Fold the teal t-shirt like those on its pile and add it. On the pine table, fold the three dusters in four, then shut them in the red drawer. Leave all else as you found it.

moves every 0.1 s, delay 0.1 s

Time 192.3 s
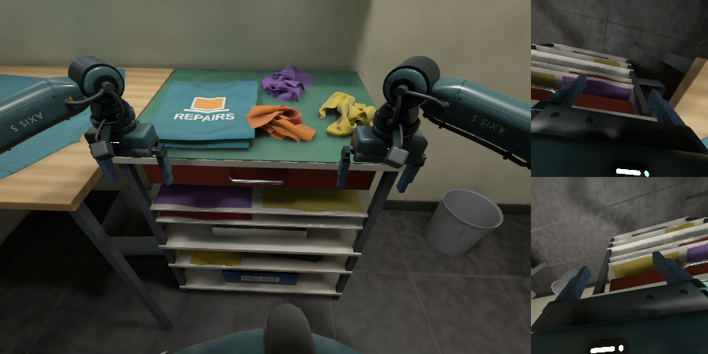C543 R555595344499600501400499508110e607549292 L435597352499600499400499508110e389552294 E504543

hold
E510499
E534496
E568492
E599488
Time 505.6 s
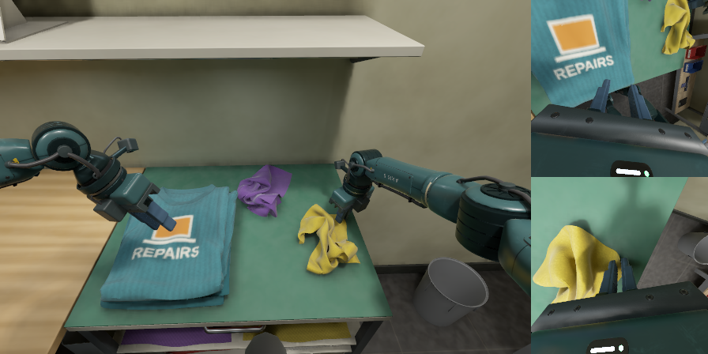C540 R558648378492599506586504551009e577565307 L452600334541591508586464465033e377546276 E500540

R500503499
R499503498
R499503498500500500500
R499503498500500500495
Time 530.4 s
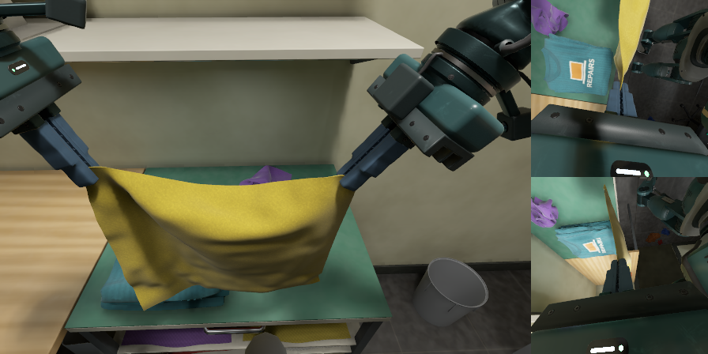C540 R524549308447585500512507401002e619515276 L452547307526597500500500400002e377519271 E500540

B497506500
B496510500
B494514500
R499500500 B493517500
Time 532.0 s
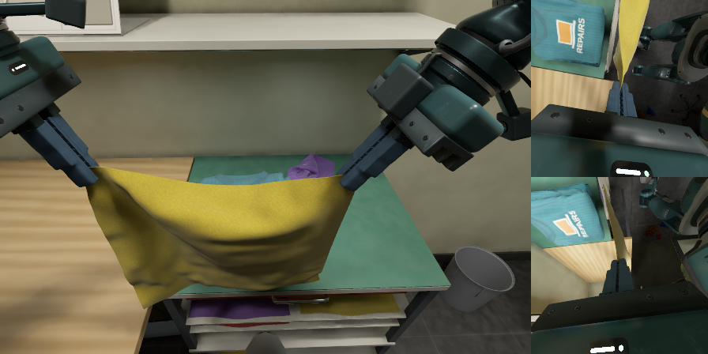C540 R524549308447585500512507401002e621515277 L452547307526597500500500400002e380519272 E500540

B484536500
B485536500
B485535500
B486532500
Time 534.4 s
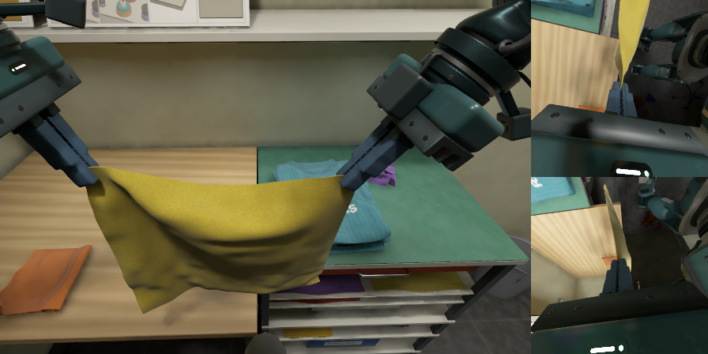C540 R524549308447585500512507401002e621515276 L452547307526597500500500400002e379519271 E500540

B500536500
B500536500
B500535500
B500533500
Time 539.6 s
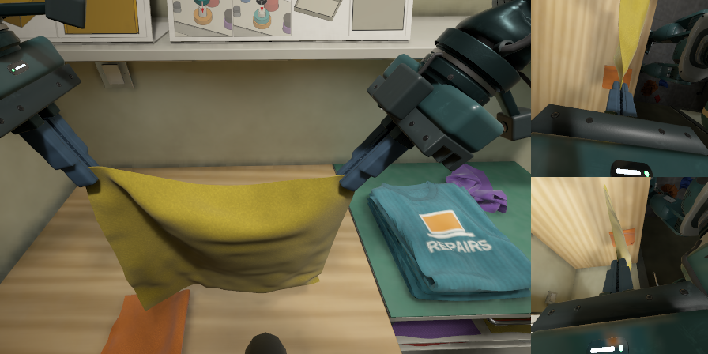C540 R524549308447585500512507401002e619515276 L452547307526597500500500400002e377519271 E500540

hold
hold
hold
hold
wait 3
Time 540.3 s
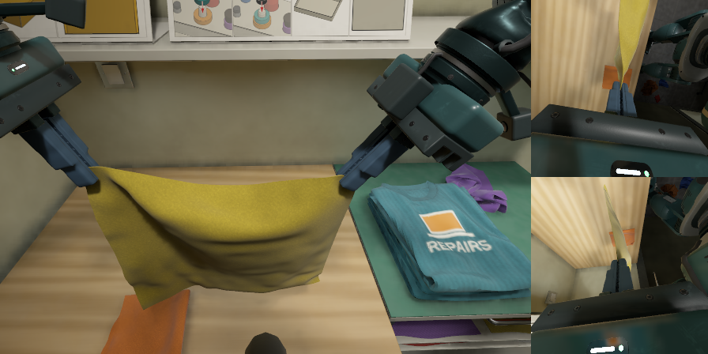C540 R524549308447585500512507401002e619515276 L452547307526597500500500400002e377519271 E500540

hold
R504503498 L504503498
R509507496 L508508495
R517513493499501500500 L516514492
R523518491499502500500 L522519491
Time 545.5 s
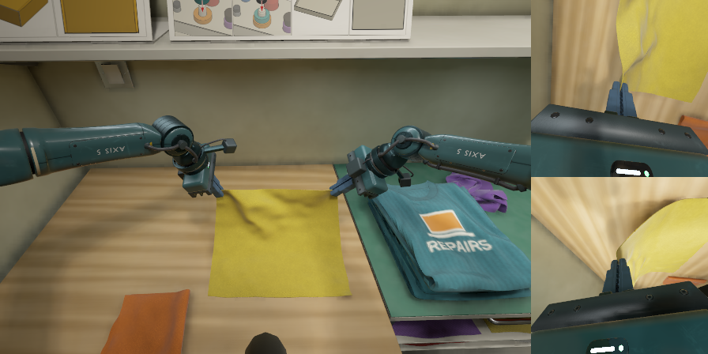C540 R545614373446581523504530405002e606547296 L472614372526593526501527404002e407543305 E500540

hold
hold
R500500496 L500500497501500500500
R500501492 L500501493
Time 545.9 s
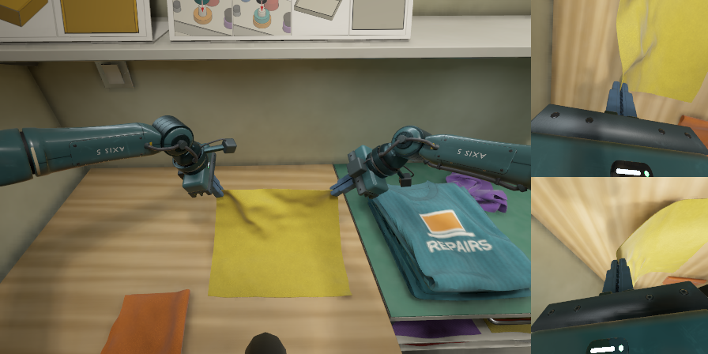C540 R545614373446581523504530405002e606547296 L472614371526593526501527404002e408543305 E500540

R501503487501501500500 L500503488502500500500
R502506481502501499500 L500506483502500501500
R501507478502501499500 L500507481503500501500
R501507479502501499500 L500507481
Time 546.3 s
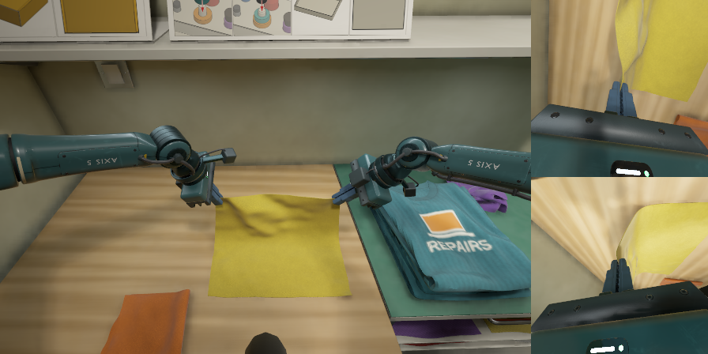C540 R546616366447581526503532405002e610546293 L472616365525592529501530405002e404543303 E500540

R501508479502501499500 L499508481502501500500e492498495
R501509480502501499500 L500509482503501500500
R501509480502501500500 L500509482503500501500
R501509480502501500500 L500510482502500501500
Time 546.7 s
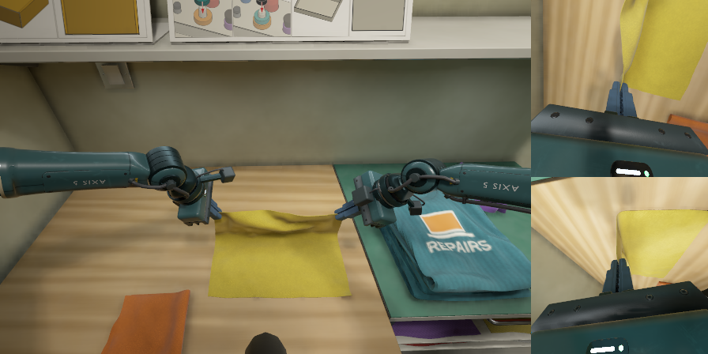C540 R546620357448581529502535406002e615545288 L472620357525591533500534406002e400543301 E500540

R502510481502501499500 L500510483502500500500
R501511482502501498500 L500511483503500500500
R501511483502501498500 L500511484503500500500
R501511483502501499500 L499512484502500500500
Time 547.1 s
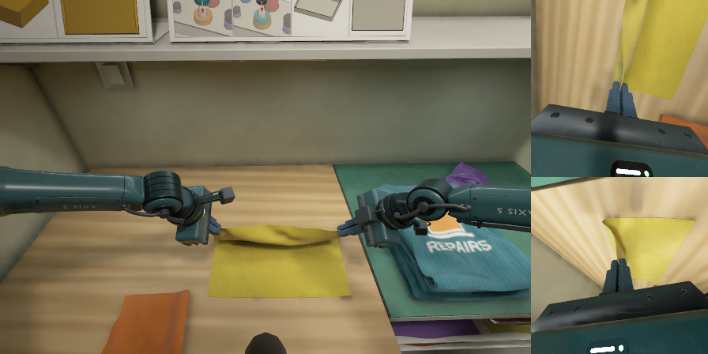C540 R546624348450580533501538408002e619544284 L472624349525590537500538407002e397545298 E500540

R500513483503501499500 L499513484502500500500
R500515482503500498500 L500514484503500500500
R500515483503500499500 L500514485503500500500
R500515484502501499500 L499515485503500500500
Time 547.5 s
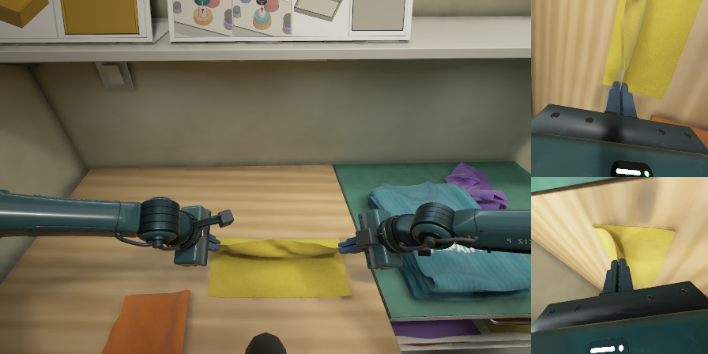C540 R546630340452580536501542409002e621545281 L471630342525588540500541409002e395550296 E500540

R500515484503501499500e506520488 L500516484503500500500e499511496
R499515484503501499500e506523485 L500516484503500500500
R500516484502501498500e505524484 L500515485
R500516484502501498500e504521485 L500515485502500500500
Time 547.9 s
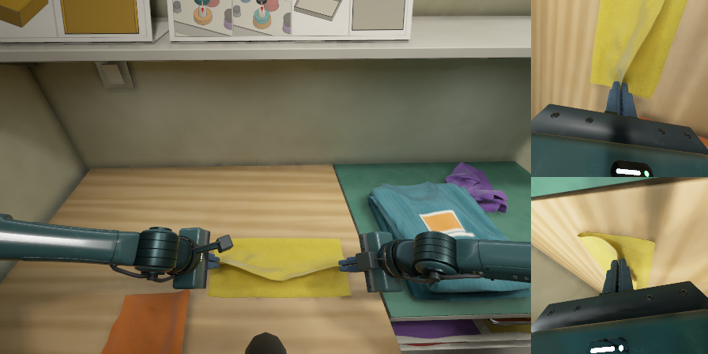C540 R546637333454580540501545411002e623553276 L471637335525587544500545411002e393555294 E500540

R500515484502501498500e503519486 L500516485
R500514485e502518486 L500515485
R500511488501500499500e501514489 L500511489501500500500
R501507493e501507493 L500507494
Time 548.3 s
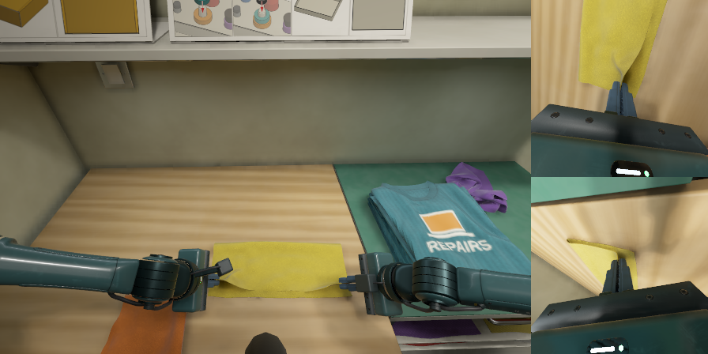C540 R546643327457580542501547412002e624562270 L471643329525586545500547412002e393561292 E500540

R501504497e500504497 L500503497
R500502499500501500500
R500500500
hold
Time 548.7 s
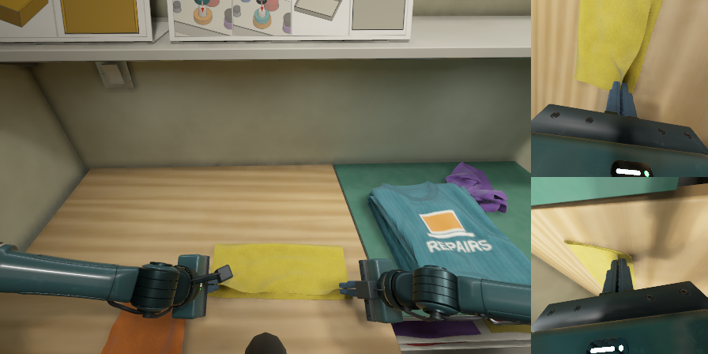C540 R546644325458580543501548412002e625564268 L471645328525585546500547412002e393562291 E500540

hold
R500501498499500499500 L499501498
R501502496499500499510 L499501496500500500510
R501502494498500499504e500504496 L499501494499500501504
R501502494497500498505e500505496 L499501494
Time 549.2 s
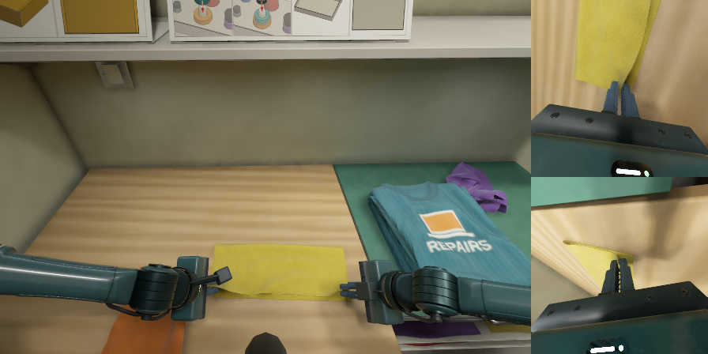C540 R547645324459581542501547412008e625564268 L471645327524586546500547412011e393563291 E500540

R501502495497500498500e499503499 L500501496498500501497
R500501497497500498505e499501501 L500500498497500501510
R500501499497500498500e498502502 L500499500498500501500
R500501499496500498506e498500504 L500499500498499501506
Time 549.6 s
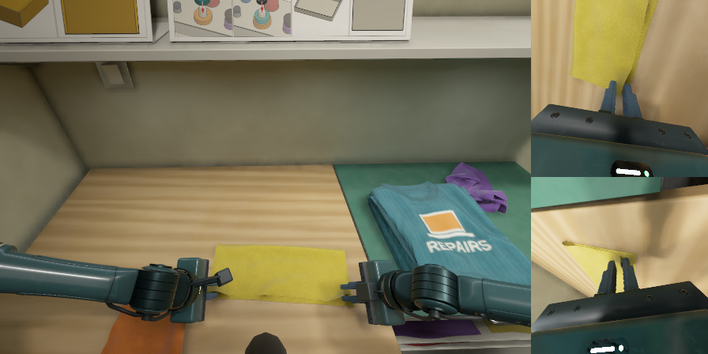C540 R547645323461584539502543410013e625565267 L471645325523587543499544410013e393562291 E500540

R500501499496500499500 L500500499497499501500
R500502497496500498500 L501500498496500502500
R500502491493500496500 L500501491492499503500
R500502484489500493503 L500502484488498504500
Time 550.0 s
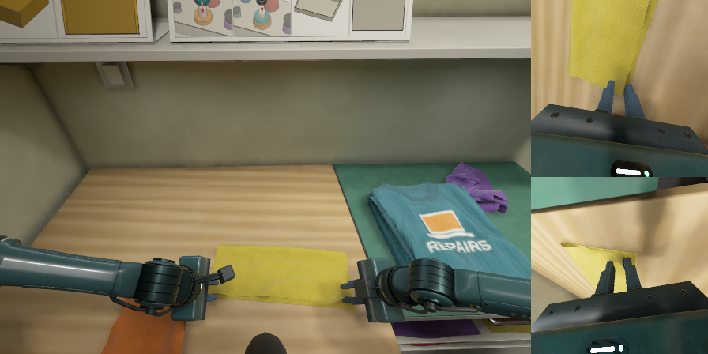C540 R547645322464587534503537407018e624565268 L471645324520590538499539408019e394561293 E500540

R500502482487499492500 L500502481487498504500
R499501483488497492504 L500501483487496504506
R496496490494493493500 L500496490489492501500
R492490497500489495504 L499491497491487498509
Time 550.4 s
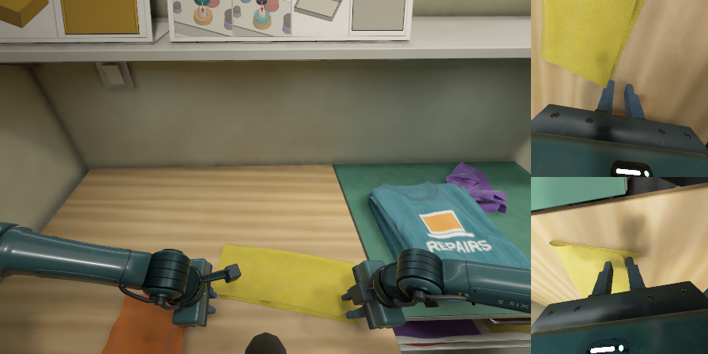C540 R546645315473595517510520403025e622565272 L471645317514597521503521402024e397559296 E500540

R489482500503488495500 L498484501492484498500
R486475502504488495503e494491515 L497477504493484498503
R483469503503487495500 L497471508494484497500
R481467503503488496500 L497468510494485498500e495482500
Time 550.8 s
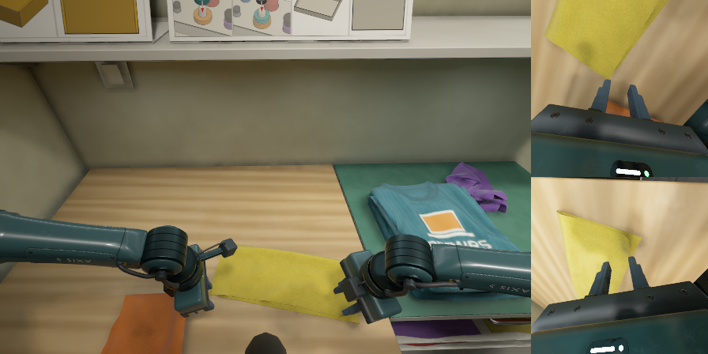C540 R541636315477596517529523407032e620562277 L470637318513598513526509404031e395556295 E500540

R485473502502491497500 L497474509495489499500
R491483501501494498500 L498484507497493499500
R495492501 L499493504
hold
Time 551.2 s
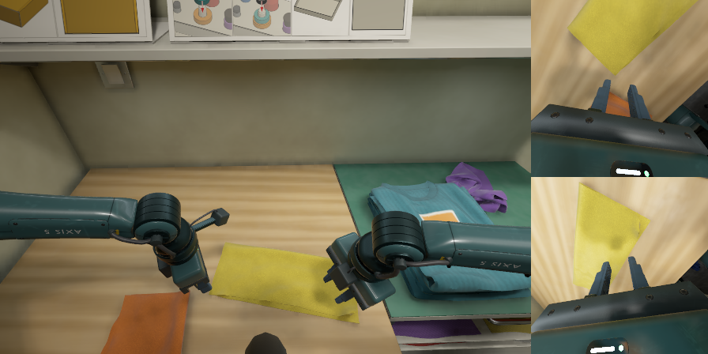C540 R535626316479596517541524412032e616559284 L469627321514599509541503409031e393550295 E500540

L500500500500500500500
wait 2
R500500500
Re500502501 L500500500e500501500
R500499500e501504501 Le499504500
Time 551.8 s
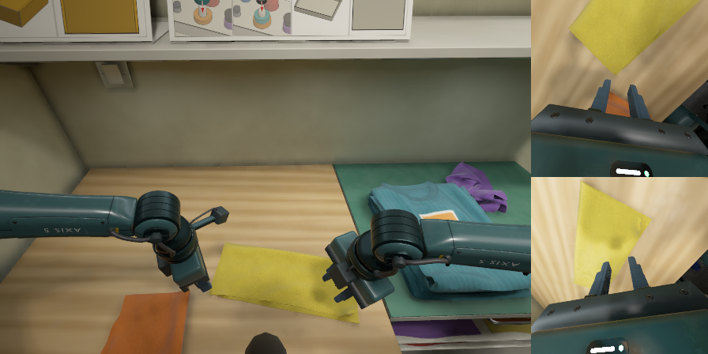C540 R535625316479596516541524412032e616558284 L469627321514599509541502409031e393550295 E500540

Re501506500 L500499500e499506499
Re501507500 Le498507499
Re501509501 Le498508499
Re501510501 Le498509499
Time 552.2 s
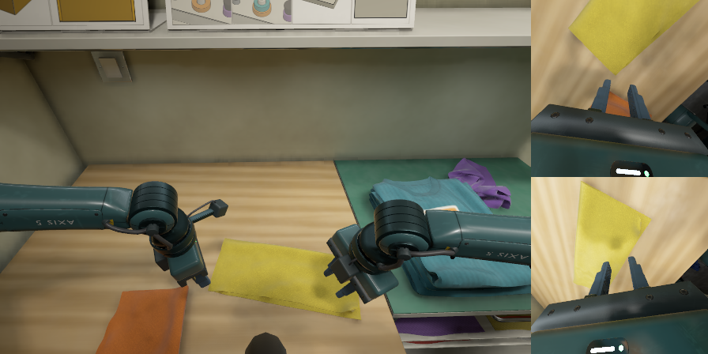C540 R535620316479596517541524412032e616555284 L469621321514599509541502409031e393546295 E500540

Re501510501 Le498509499
Re501511501 Le498510499
Re501512501 Le498512499
Re501512501 Le499511499
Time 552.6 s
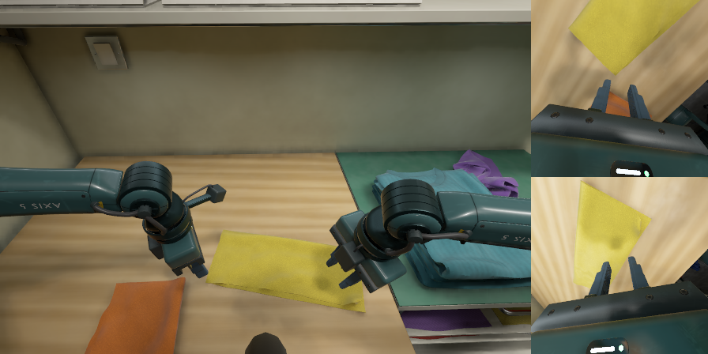C540 R535611316479596517541524412032e617551284 L469612321514599509541503409031e392542294 E500540

Re500511501 Le499510499
Re500510501 Le499510499
Re500509501 Le499509499
Re500508501 L500501500e500508500
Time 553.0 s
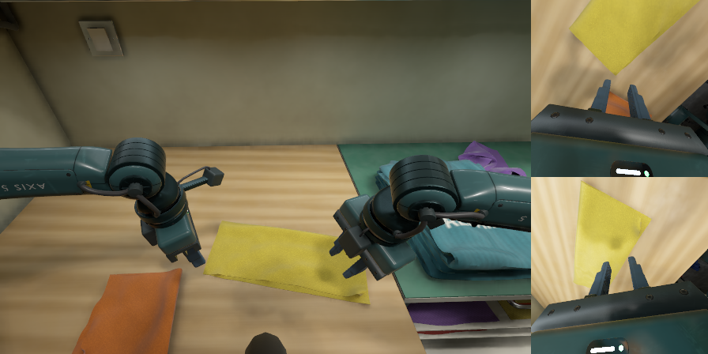C540 R535602316479596517541524412032e618547285 L469603321514599509541502409031e391538294 E500540

Re499507501 Le500506500
R500501500e499505501 L500501500e500505500
Re499503501 Le499504500
hold
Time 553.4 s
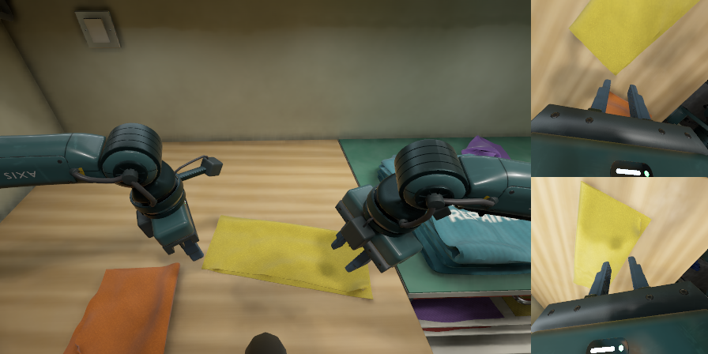C540 R535598316479596517541524412032e618546285 L469599321514599509541503409031e391536293 E500540

hold
hold
R496501500501498499500 L500501504499497500500
R490500501502496497503 L500501508499494501504
R482501502504493495500 L500501515499490502500
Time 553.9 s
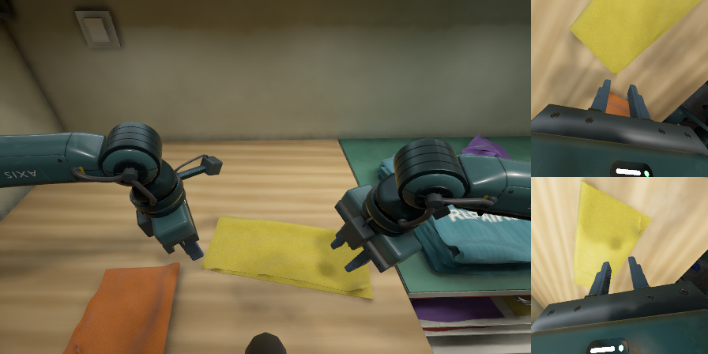C540 R534598316480596517542524413032e617546286 L469599322514599509543502410031e391537294 E500540

R475502502505490494500 L499500521499486502504
R471503502505488493500 L499501523498484502500
R471503503505488493503 L500501522498484502500
R471503504506488493500 L500501521499484502500
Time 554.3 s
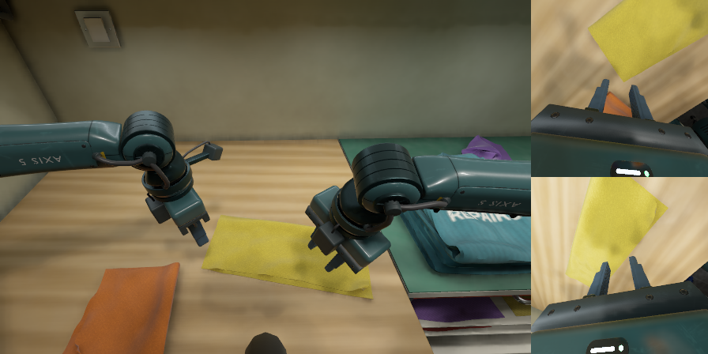C540 R524599317486597521557525422035e606547296 L469599330509599509560502420036e395537297 E500540

R470504504506488493500 L500502520499484502503
R469505504506488493500e461494520 L500502519498483502500
R469505504505488493500e462495517 L501502518498483503500
R469505505505487492500e460498514 L502503517499484502500
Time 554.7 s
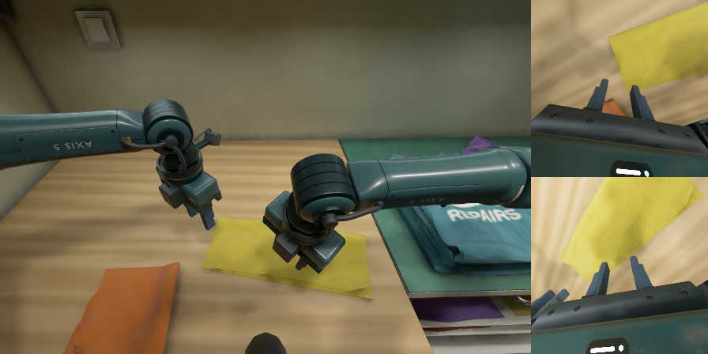C540 R511601318492596527573524436038e589545306 L469600339504600507578502437039e401537301 E500540

R467507505505487492503e457498513 L503504516500486500500
R463509507505487491500 L504508516500487499500e512505507
R460510508504487491500 L507512516499488499500
R460511509504487491500 L509515516500488498500
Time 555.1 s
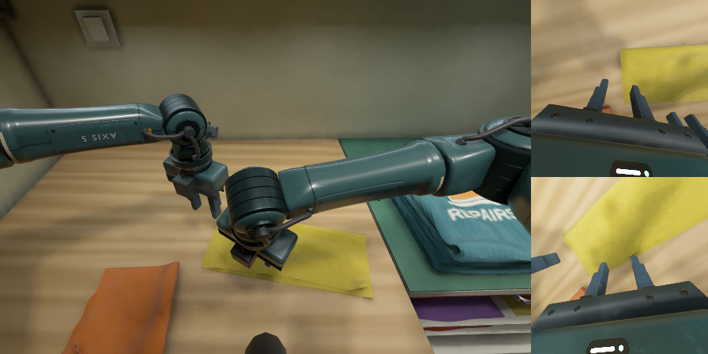C540 R496603321499595532587517453041e570544312 L470602346501600506590502457039e406537305 E500540

R461515508503487491500 L509519514500488498500
R464514508504487491500 L508518512500488498500
R471514507504487491500 L508518510500488499500
R481514505503489493500 L506517507500490499500
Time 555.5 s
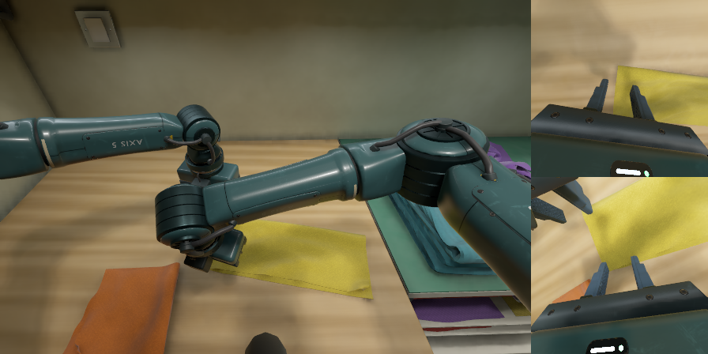C540 R478610325505592538596506472041e548545312 L474610353502600506597499474039e412542308 E500540

R490513504502491495500 L503515503500493499500
R495511502501495497500 L501512501501496499500
R497510500 L501511500
R499510500 L500510500500500500500
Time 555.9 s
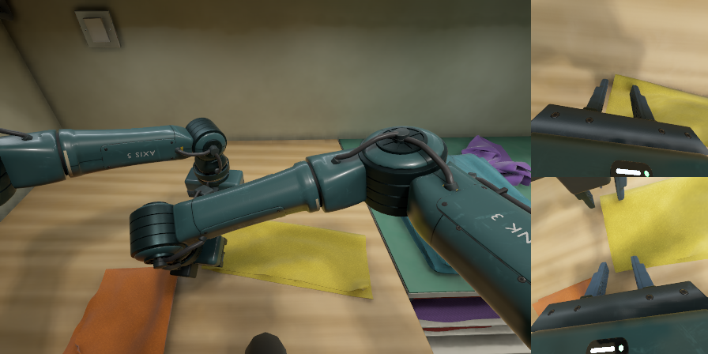C540 R472616327509591541599497485041e539547311 L476617355503600506599498486039e415546308 E500540

R499510500 L500509500
R499507500 L500507500
R500504500 L500504500
R500504500
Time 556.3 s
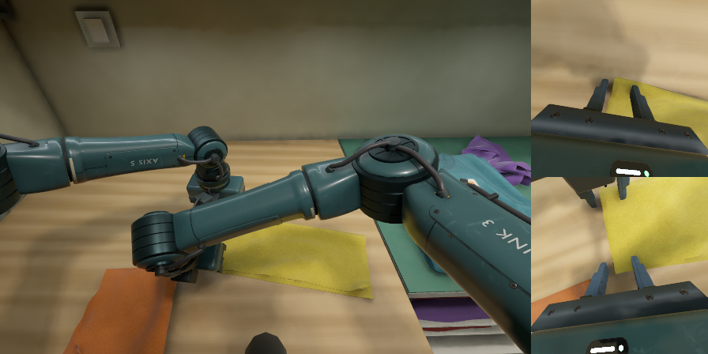C540 R472619327509590542599498485041e538549310 L476620355503600506599498486039e416548309 E500540

hold
hold
R501504500500500501495 L500503499500500500496
R501504500500500501490 L501503499500500500492
R502504500
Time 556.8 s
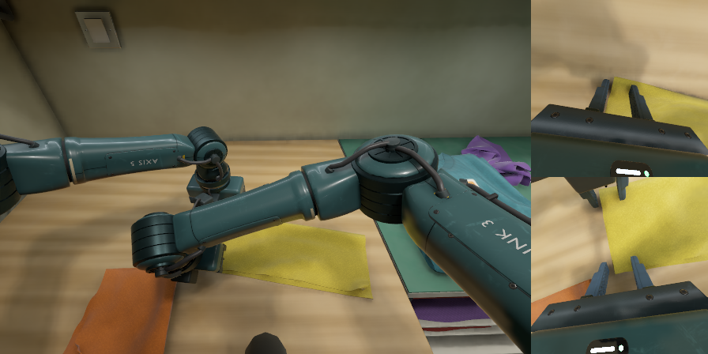C540 R472619327509590542599497485036e538549311 L476620355504600507599497486032e415548309 E500540

R501504500499500500494 L500504500499500501494
R501504500 L501504500
R501504500499500501495 L500504500500500500495
R502504500 L501504500
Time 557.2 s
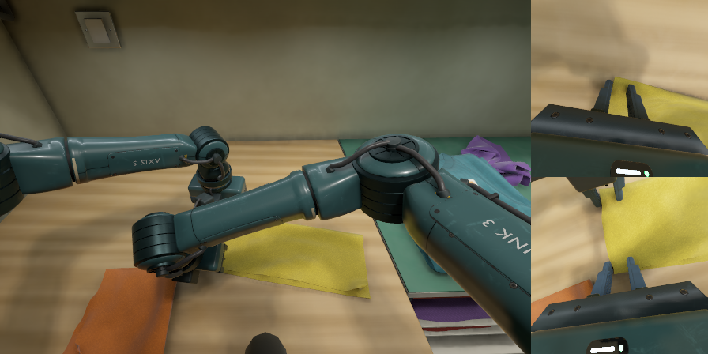C540 R473619327509590542599497485024e539549311 L477620355503600506599498486023e416548309 E500540

R501504500500500501495 L500504500500500501495
R502504500 L500504500
R502504500499500500494 L500504500500500500495
hold
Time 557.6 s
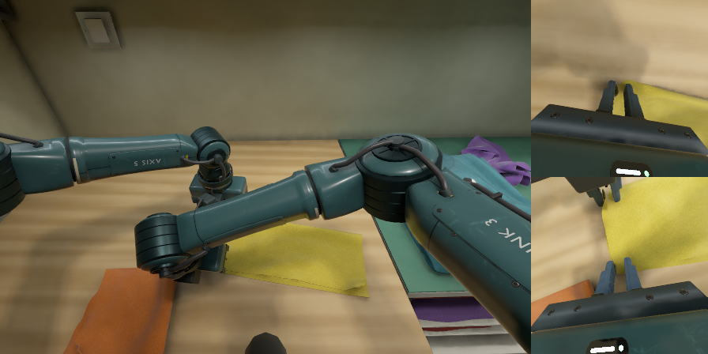C540 R473619327509590543599498485015e539549311 L477620355503600506599498485013e416548309 E500540

R501504499499500500496 L500504500500500501497
R502504499
R502505499499499501497 L500504500500500500497
L501504500
